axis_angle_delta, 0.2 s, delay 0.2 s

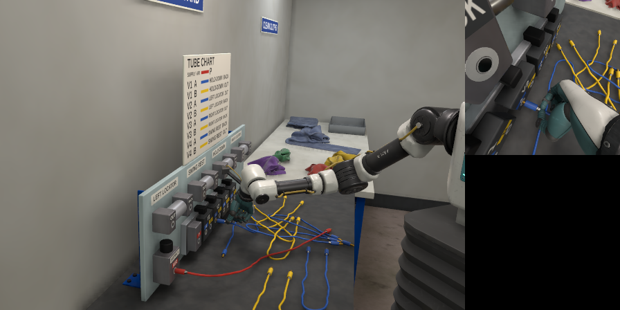R 391 -647 890, 51 0 -86, -58 -74 -34, 0, tips 17 36 107, 19 50 108, 7 45 62, -10 43 56, -22 42 51. Base. Camera 940 564 1510, -40 -88 -26, -91 41 3

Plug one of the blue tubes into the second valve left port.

position: 1.5 -1.0 0.3; rotation: -0.62 -0.78 0.11 0.3; thumb: 0.4 2.5 -1.8; index: 0.6 -2.3 -2.0; middle: 0.0 0.0 0.0; ring: 0.0 0.0 0.0; little: 0.0 0.0 0.0
base: 0.0 0.0 0.0
